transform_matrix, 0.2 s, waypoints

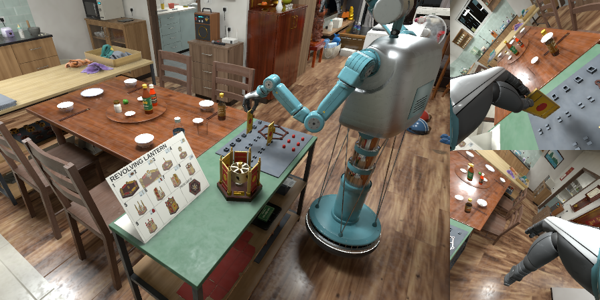R 460 -108 691, 0 0 -100, 100 0 0, 96, tips 15 -12 123, 21 106 124, 4 106 125. L 468 457 246, 6 2 -100, -95 -32 -6, 0, tips 16 -40 124, 22 -54 125, 4 -55 125. Base. Camera -550 1433 927, 65 -51 -55, -62 -79 0
right matrix: -0.001 1.000 -0.003 0.460 1.000 0.001 0.000 -0.108 0.000 -0.003 -1.000 0.691; gripper: 0.096; thumb: 0.015 -0.012 0.123; index: 0.021 0.106 0.124; middle: 0.004 0.106 0.125
left matrix: 0.318 -0.946 0.056 0.468 -0.948 -0.317 0.021 0.457 -0.003 -0.060 -0.998 0.246; gripper: 0.000; thumb: 0.016 -0.040 0.124; index: 0.022 -0.054 0.125; middle: 0.004 -0.055 0.125
base: 0.000 0.000 0.000

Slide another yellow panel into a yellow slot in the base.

right matrix: -0.001 1.000 -0.003 0.460 1.000 0.001 0.001 -0.109 0.001 -0.003 -1.000 0.691
left matrix: 0.383 -0.922 0.054 0.457 -0.924 -0.383 0.025 0.469 -0.003 -0.060 -0.998 0.298; thumb: 0.018 -0.054 0.119; index: 0.021 -0.045 0.122; middle: 0.004 -0.049 0.122
